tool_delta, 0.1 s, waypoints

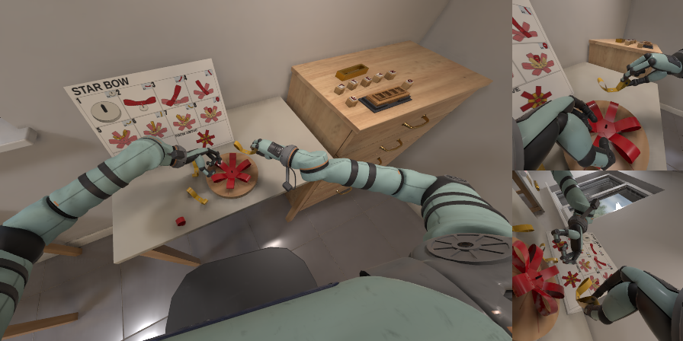R 12 444 362, -41 74 53, -74 -61 28, 3, tips 13 27 104, 13 50 105, 5 37 58. L -110 476 306, 68 66 -32, -27 -18 -95, 18, tips 14 -18 90, 14 -61 92, 5 -36 63. Base. Camera 553, 3 84 54, 100 -3 0

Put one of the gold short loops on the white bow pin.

R507511503493516481497t500504499i501496498m500500500 L487519485508505476501t500500500i500500500m500500500 B500500500
